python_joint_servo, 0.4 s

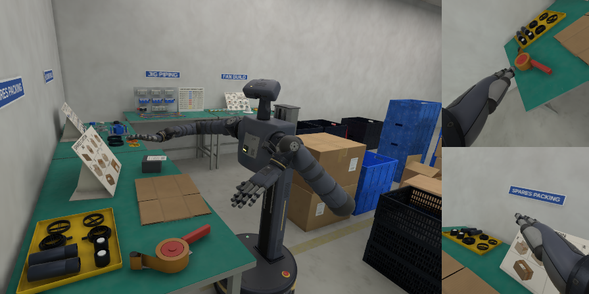R joints 50 71 -50 111 48 -15 52, 616 -249 195, 55 52 -65, 74 6 67, 30, tips 56 104 74, 26 144 97, 5 153 102, -17 145 97, -40 123 85. L joints 2 66 36 130 74 -101 24, 391 409 189, 0 0 -100, -100 0 0, 30, tips 56 -104 74, 26 -144 97, 5 -153 102, -18 -145 97, -40 -123 85. Torso joints 590. Base. Camera 909 998 625, -49 -81 -30, -86 51 5
right.servo_j([0.880, 1.233, -0.881, 1.930, 0.830, -0.255, 0.913])
right.gripper.move(0.030)
right.move_thumb(0.056, 0.104, 0.074)
right.move_index(0.026, 0.144, 0.097)
right.move_middle(0.005, 0.153, 0.102)
right.move_ring(-0.017, 0.145, 0.097)
right.move_little(-0.040, 0.123, 0.085)
left.servo_j([0.042, 1.150, 0.625, 2.265, 1.291, -1.771, 0.422])
left.gripper.move(0.030)
left.move_thumb(0.056, -0.104, 0.074)
left.move_index(0.026, -0.144, 0.097)
left.move_middle(0.005, -0.153, 0.102)
left.move_ring(-0.018, -0.145, 0.097)
left.move_little(-0.040, -0.123, 0.085)
torso.move(0.590)
base.move(0.000, 0.000, 0.000)

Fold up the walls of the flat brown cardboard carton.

right.servo_j([0.816, 1.317, -0.828, 1.959, 1.237, -0.515, 1.362])
right.move_ring(-0.017, 0.145, 0.098)
left.move_middle(0.004, -0.153, 0.102)
left.move_ring(-0.018, -0.144, 0.098)
